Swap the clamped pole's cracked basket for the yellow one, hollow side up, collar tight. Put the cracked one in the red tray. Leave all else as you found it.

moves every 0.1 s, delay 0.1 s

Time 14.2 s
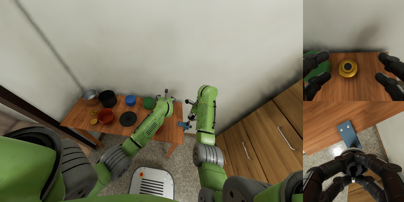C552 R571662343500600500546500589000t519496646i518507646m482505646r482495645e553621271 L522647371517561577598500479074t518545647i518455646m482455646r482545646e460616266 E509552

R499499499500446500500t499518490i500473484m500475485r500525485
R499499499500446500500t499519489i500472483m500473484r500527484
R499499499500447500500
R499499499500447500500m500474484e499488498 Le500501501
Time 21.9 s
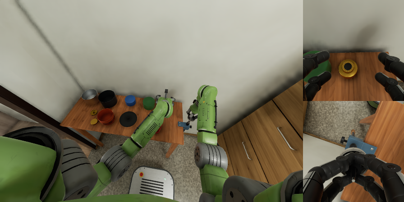C552 R570662343500600500405500468000t519498646i518505646m482505646r482494645e553615269 L522647371517561577598500479074t518545647i518455646m482455646r482545646e460617266 E509552

R499499499500445500500
R499498499501445500500
R499498499501445500500
R499499499500445500500
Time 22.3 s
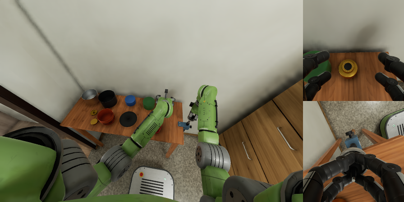C552 R570662343500600500460500408000t519498646i518505646m482505646r482494645e553611269 L522647371517561577598500479074t518545647i518455646m482455646r482545646e460617266 E509552

R499499499500445500500e500498501
R499498499500445500500e500503501
R499498499500445500500
R499499499501445501500e500501501 Le501499501
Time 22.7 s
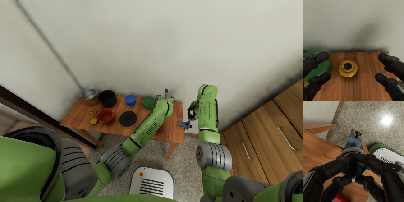C552 R570661343500600499541499409000t519498646i518505646m482505646r482494645e553609269 L522646371517562577598500479074t518545647i518455646m482455646r482545646e460616266 E509552

R499499499501445501500i500488494
R499498499500445500500
R499499499500445500500
R499499499501458500500
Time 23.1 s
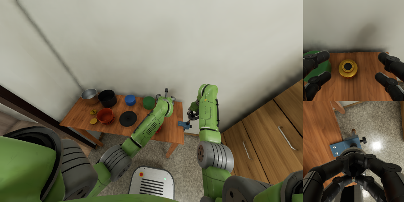C552 R570660343500600499595500469000t519498646i518505646m482505646r482494645e553607268 L522645371517561577598500479074t518545647i518455646m482455646r482545646e460616266 E509552

R499499499501480500500
R499499499500495500500
hold
hold
